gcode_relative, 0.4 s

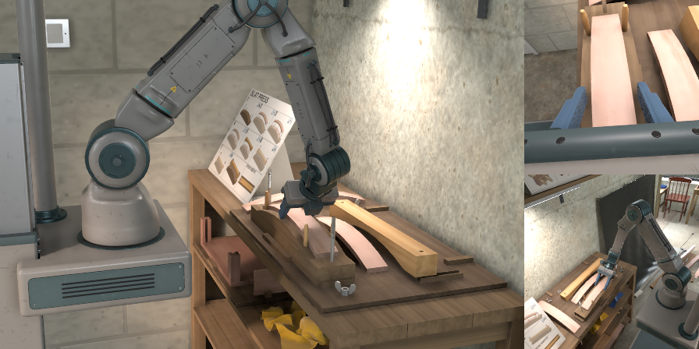R 468 120 98, 1 74 -68, 100 -2 0, 62. Base. Camera -91 -1303 596, 30 92 -26, 95 -31 1

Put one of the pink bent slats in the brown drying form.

G91 G1 X2.1 Y0.2 Z11.0
